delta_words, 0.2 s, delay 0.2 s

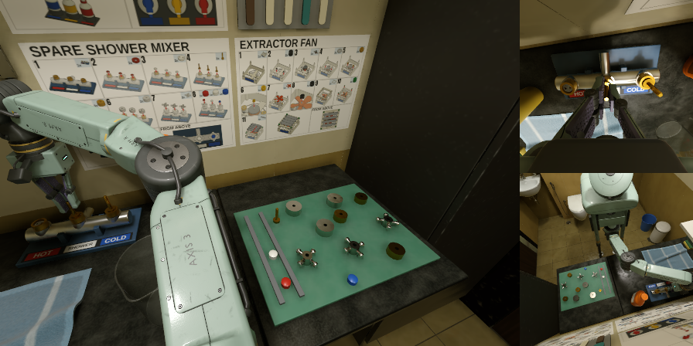R -468 372 418, 0 100 0, 98 0 20, 6. Base. Head -13 34. Camera 489, 0 57 83, 100 0 0

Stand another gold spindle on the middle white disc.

R down 2 tipaway 0 open 17 E501500
